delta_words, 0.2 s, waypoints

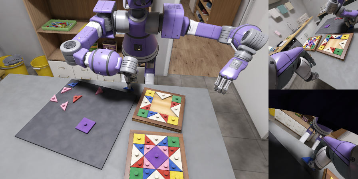R -22 600 697, 0 100 0, 12 0 99, 4, tips 15 30 125, 16 55 126, 7 44 70, -10 41 62. L 383 488 554, 0 100 0, 73 0 68, 25, tips 15 -27 124, 21 -67 125, 4 -67 125, -12 -67 122. Base. Camera 638, 0 67 74, 100 -1 0

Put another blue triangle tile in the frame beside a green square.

R left 4 near 33 tipaway 0 close 4t501505499i501495498m500500500r500500500 L close 1t500500500i500500499m500501500r500500500 B500500500
